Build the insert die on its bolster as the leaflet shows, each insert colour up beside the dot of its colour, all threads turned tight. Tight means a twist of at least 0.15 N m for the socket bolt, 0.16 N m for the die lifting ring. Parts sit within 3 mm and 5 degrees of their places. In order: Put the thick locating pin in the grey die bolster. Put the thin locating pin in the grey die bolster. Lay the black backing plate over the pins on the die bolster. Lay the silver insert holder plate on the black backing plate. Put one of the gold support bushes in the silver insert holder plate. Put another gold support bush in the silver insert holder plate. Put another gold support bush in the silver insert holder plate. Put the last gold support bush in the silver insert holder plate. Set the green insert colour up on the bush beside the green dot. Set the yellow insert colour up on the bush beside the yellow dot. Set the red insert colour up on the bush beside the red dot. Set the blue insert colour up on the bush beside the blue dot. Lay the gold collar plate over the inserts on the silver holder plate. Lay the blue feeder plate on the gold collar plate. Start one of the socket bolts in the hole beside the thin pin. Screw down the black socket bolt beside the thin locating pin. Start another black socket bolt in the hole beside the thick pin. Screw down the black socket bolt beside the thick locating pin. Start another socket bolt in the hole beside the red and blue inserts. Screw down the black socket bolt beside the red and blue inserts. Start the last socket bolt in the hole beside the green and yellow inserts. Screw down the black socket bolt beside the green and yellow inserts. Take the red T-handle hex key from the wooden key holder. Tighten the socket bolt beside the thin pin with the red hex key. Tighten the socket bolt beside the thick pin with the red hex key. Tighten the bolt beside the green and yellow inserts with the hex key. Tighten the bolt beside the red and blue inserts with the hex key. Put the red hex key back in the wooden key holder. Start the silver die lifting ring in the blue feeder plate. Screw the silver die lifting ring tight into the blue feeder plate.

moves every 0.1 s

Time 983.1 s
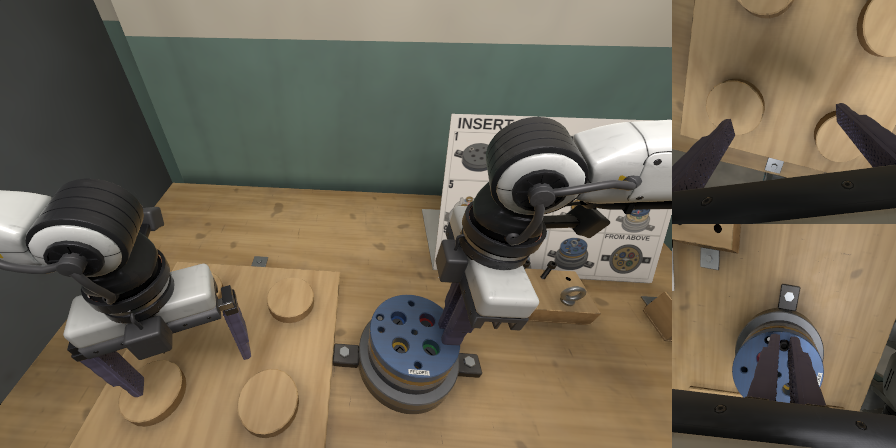C543 R539602304500600500484500401012e609519281 L452611295500600500593500536128e380531275

R500500500500559500500
R500500500500559500500e499493499
R500500500500559500500
R500500500500560500500
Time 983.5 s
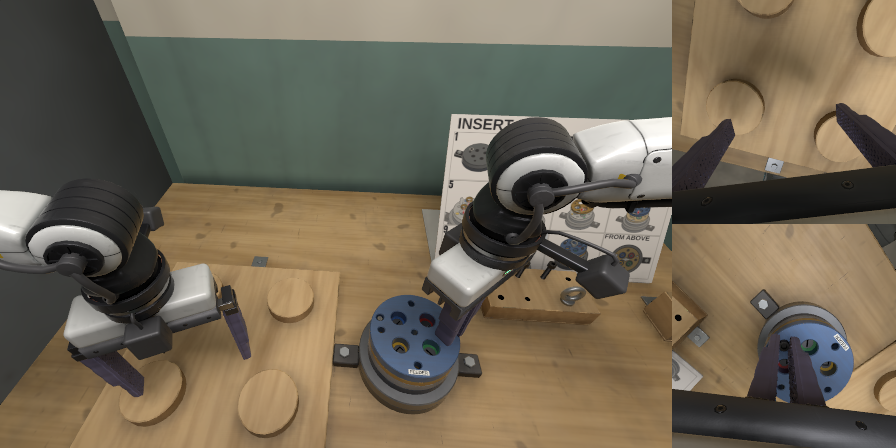C543 R539602304500600500413500451012e608517281 L452611295500600500593500536128e380531275

R500500500500560500500e498493499
R500500500500559500500
R500500500500559500500
R500500500500559500500
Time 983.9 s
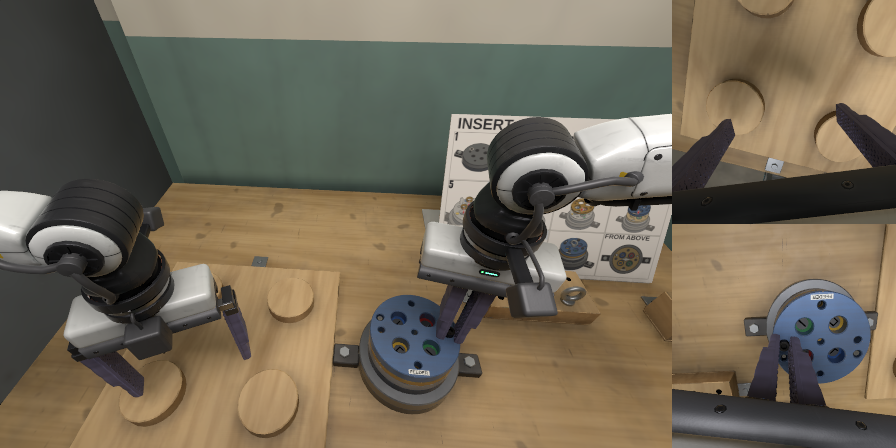C543 R539602304500600500407500538012e608515280 L452611295500600500593500536128e380531275

R500500500500559500500e497492499
R500500500500559500500
R500500500500559500500
R500500500500555500510e496492499
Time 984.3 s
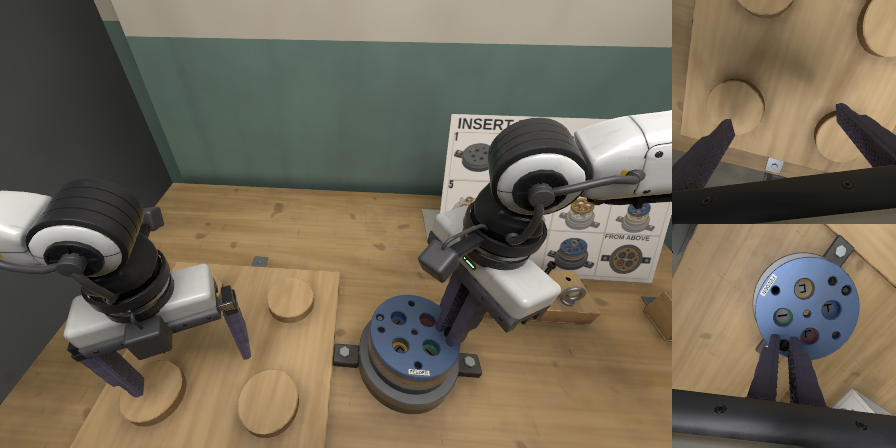C543 R539602304500600500471500596012e607512280 L452611295500600500593500536128e380531275

R500500500500535500508
hold
hold
hold
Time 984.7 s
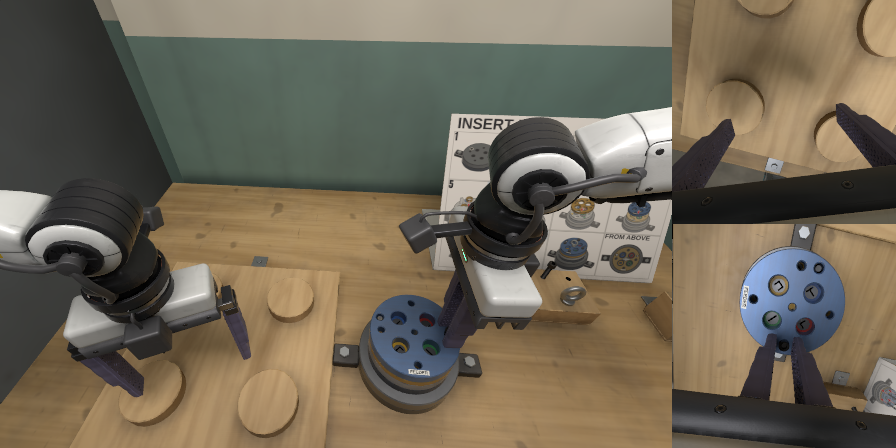C543 R539602304500600500502500600022e606510280 L452611295500600500593500536128e380531275

hold
hold
hold
R500500500500475500500
R500500500500451500500
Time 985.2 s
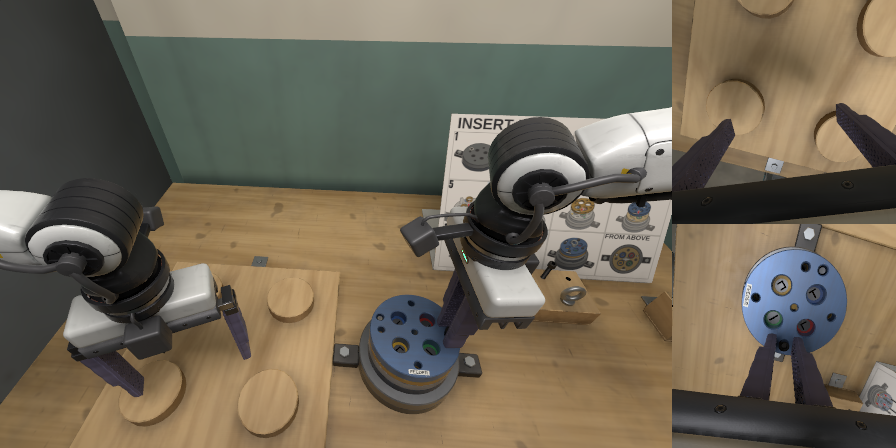C543 R539602304500600500486500599020e606511280 L452611295500600500593500536128e380531275

R500500500500442500500
R500500500500441500500e501505501
R500500500500441500500
R500500500500441500500
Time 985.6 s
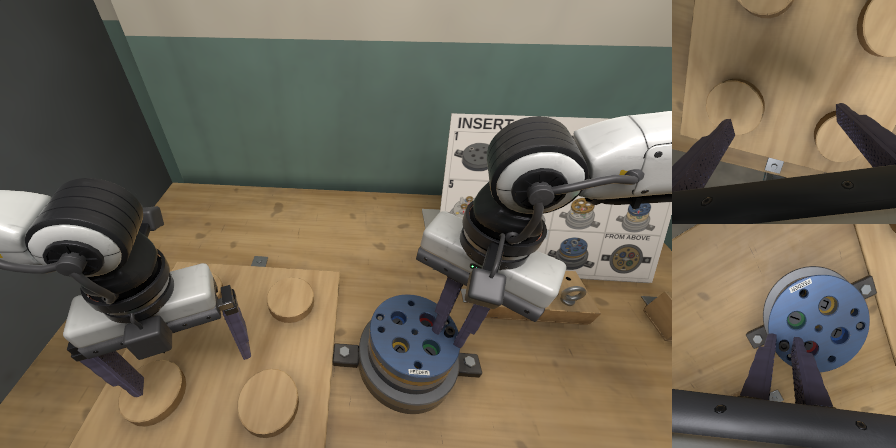C543 R539602304500600500415500553020e607514280 L452611295500600500593500536128e380531275

R500500500500441500500
R500500500500441500500e501504501
R500500500500441500500
R500500500500440500500
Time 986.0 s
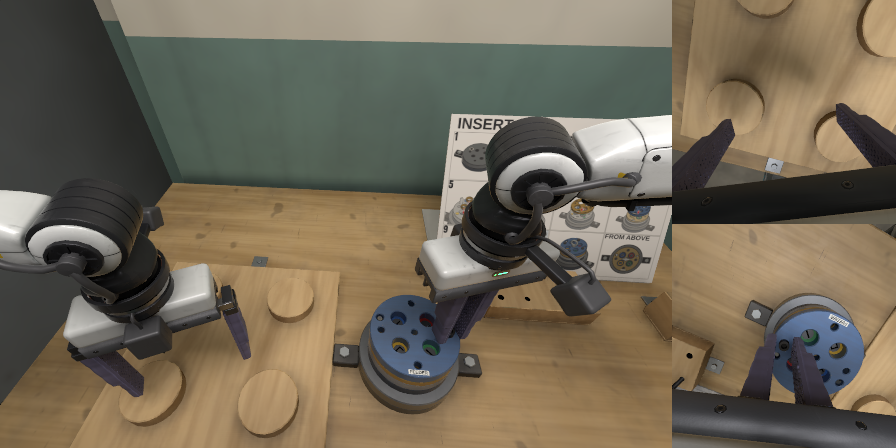C543 R539602304500600500406500467020e608517281 L452611295500600500593500536128e380531275

R500500500500440501500e503505499
R500500500500441501500
R500500500500441500500
R500500500500441500500e500504501
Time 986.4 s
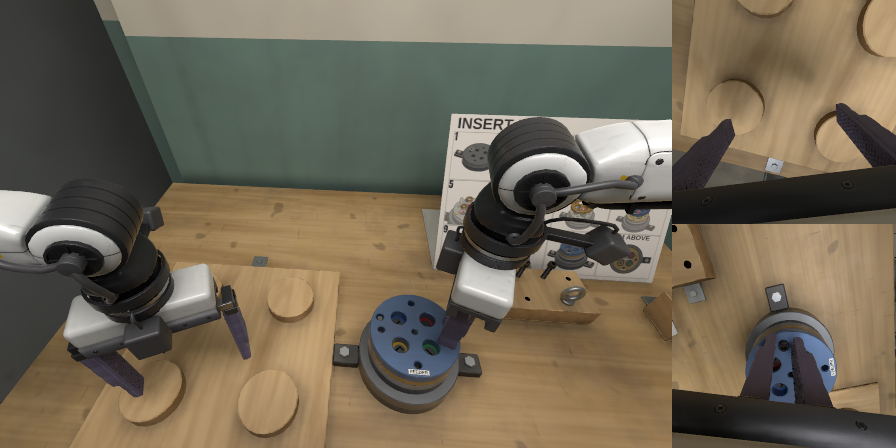C543 R539602304500600500467500405020e609519281 L452611295500600500593500536128e380531275

R500500500500441500500
R500500500500441500500
R500500500500441500500e502504500
R500500500500441500500
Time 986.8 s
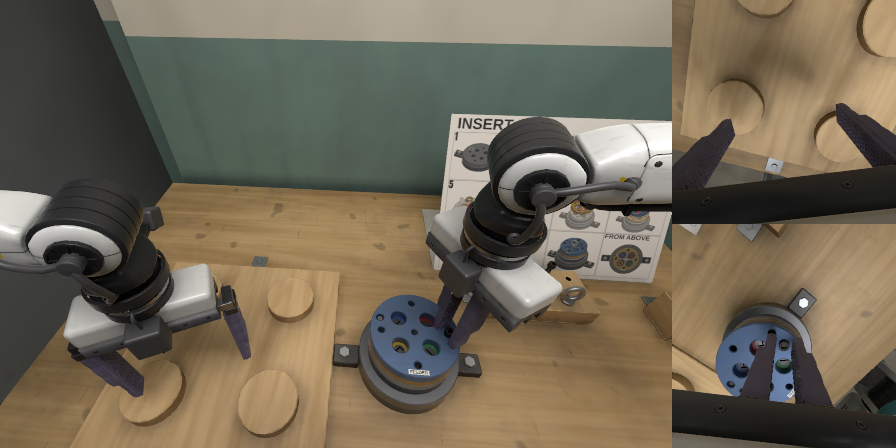C543 R539602304500600500553500415020e610521281 L452611295500600500593500536128e380531275

R500500500500441500500
R500500500500441500500e499503501
R500500500500441500500
R500500500500440500500
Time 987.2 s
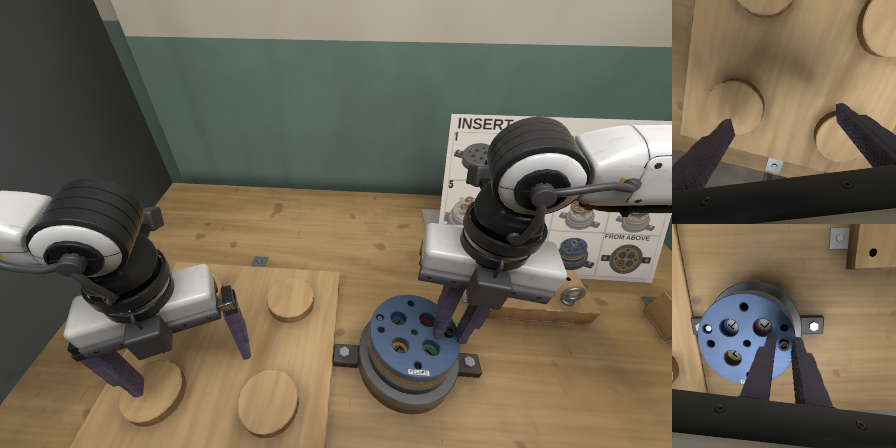C543 R539602304500600500599500488020e610523281 L452611295500600500593500536128e380531275

R500500500500440500500e499503501
R500500500500441500500
R500500500500441500500
R500500500500445500480e499502501
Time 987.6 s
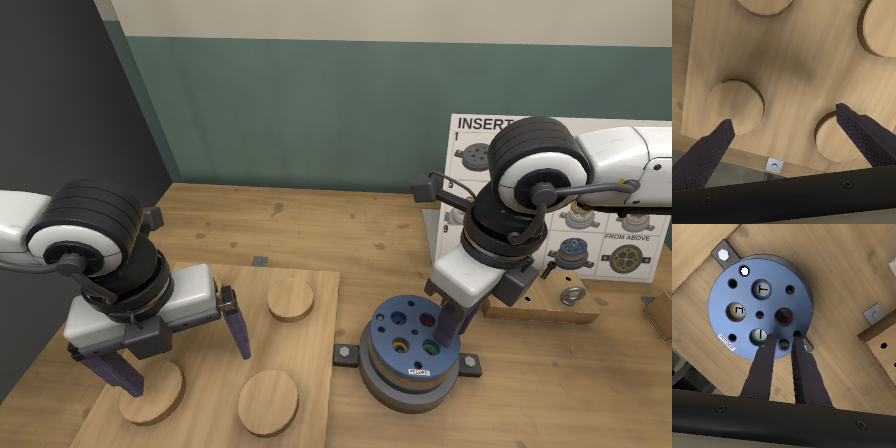C543 R539602304500600500571500570020e610525281 L452611295500600500593500536128e380531275

R500500500500466500500
R500500500501488500500
hold
R500500500500500500500
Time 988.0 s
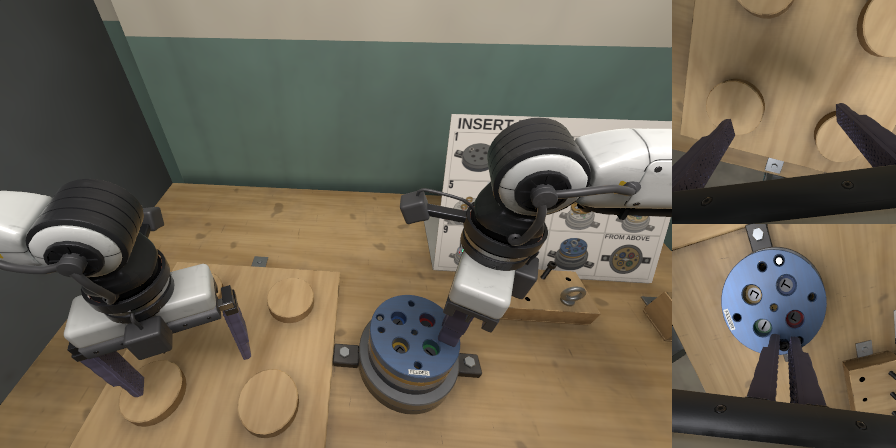C543 R539602304500600500546500589012e610525281 L452611295500600500593500536128e380531275

hold
R500500500500504500500
R500500500500525500500
R500500500500547500500
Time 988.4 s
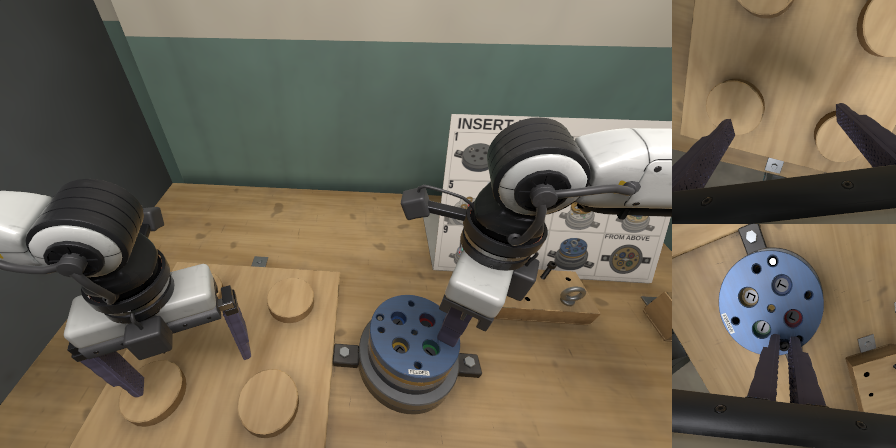C543 R539602304500600500560500580012e610525281 L452611295500600500593500536128e380531275

R500500500500557500500e498494500
R500500500500559500500
R500500500500559500500
R500500500500559500500
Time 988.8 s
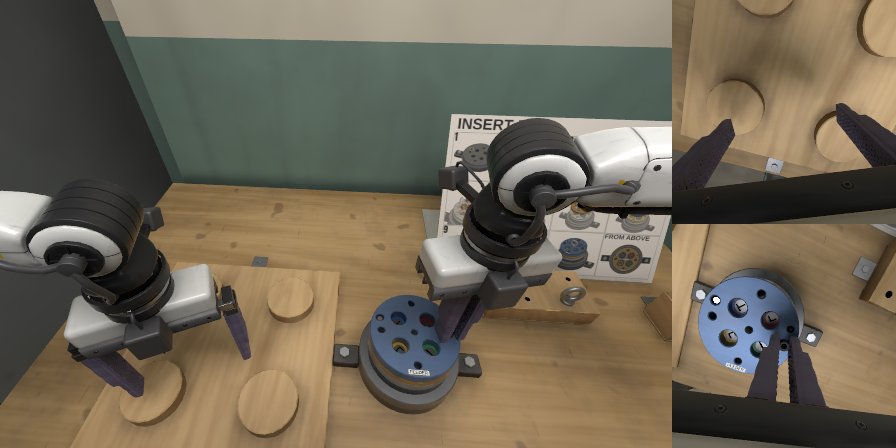C543 R539602304500600500600500505012e610523281 L452611295500600500593500536128e380531275

R500500500500559500500e500494499
R500500500500559500500
R500500500500560500500
R500500500500560500500e501496499
